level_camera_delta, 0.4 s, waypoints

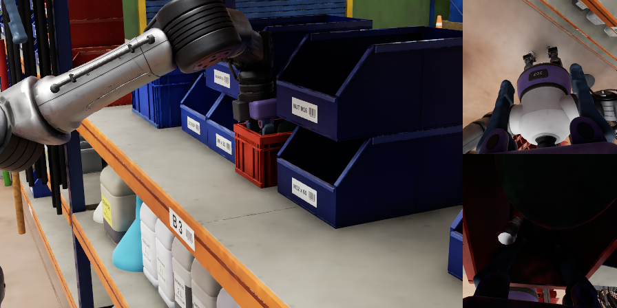R 50 367 1267, 7 100 -2, 37 -4 -93, 26. L -443 125 1305, 0 100 0, 93 0 -37, 100. Camera 405, -1 27 96, 100 2 0

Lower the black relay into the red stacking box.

R500508501500500500474 L500500500
